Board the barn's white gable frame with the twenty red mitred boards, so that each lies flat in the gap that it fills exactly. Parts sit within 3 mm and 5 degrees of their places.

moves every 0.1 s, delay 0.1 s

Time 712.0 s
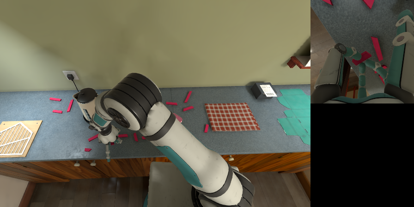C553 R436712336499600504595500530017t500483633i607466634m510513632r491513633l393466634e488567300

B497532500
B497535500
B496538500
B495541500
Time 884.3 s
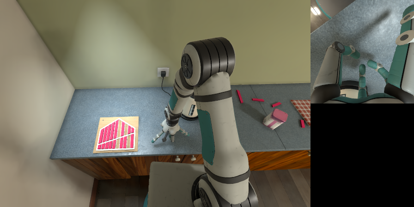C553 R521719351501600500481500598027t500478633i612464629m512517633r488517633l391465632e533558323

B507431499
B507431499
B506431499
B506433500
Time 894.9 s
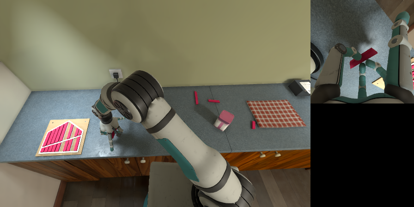C553 R428710350500600498401500511017t500483633i604466636m509513633r491513633l393465634e485578308

R455515513500484501500
R472516509501492501500
R488514504501498501500
R498507501
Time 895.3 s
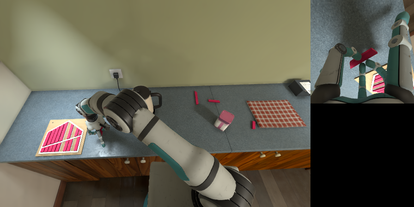C553 R412717354501600498400501491017t500483633i604466636m509513633r491513633l393465634e479593309

hold
hold
hold
hold
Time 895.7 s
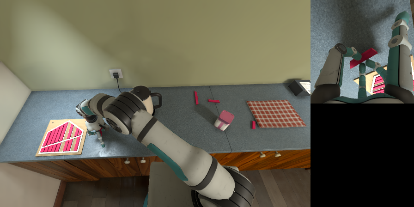C553 R411718355500600498400500491017t500483633i604466636m509513633r491513633l393465634e478593310

hold
R502499499
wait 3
B500503500
B499509500
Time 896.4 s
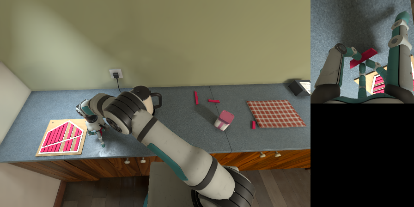C553 R412719355500600498400500491017t500483633i604466636m509513633r491513633l393465634e478593310

B498518500
B497528500
B497536500
R500499499 B497542500
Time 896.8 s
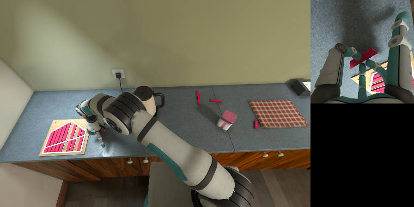C553 R411719355500600498400500491017t500483633i604466636m509513633r491513633l393465634e475594310

B496545500
B496546500
B496546500
B496543500
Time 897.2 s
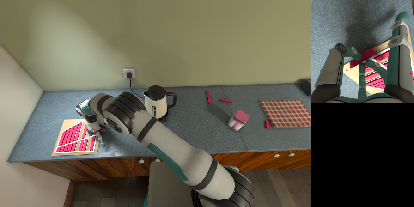C553 R412719355500600498400500491017t500483633i604466636m509513633r491513633l393465634e476593310

B496538500
B497532501
B498524501
B499515500
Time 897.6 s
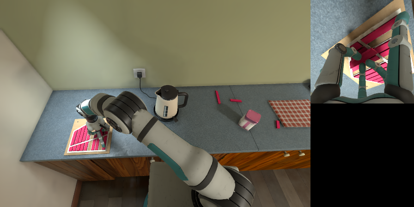C553 R412718355500600498400500491017t500483633i604466636m509513633r491513633l393465634e478592310

hold
hold
hold
hold
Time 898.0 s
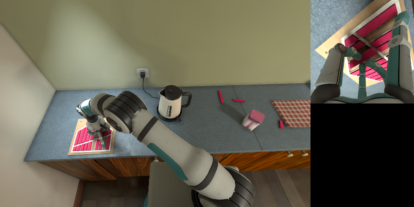C553 R412718355500600498400500491017t500483633i604466636m509513633r491513633l393465634e479592310

hold
hold
hold
hold
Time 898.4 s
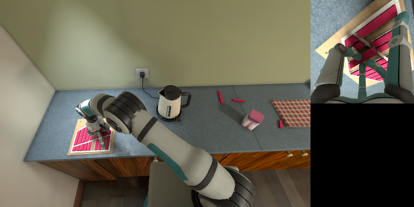C553 R412719355500600498400500491017t500483633i604466636m509513633r491513633l393465634e478593310

R502499502500501500500
R503500505500503500500
R504504505500503500500
R504507503500502500500
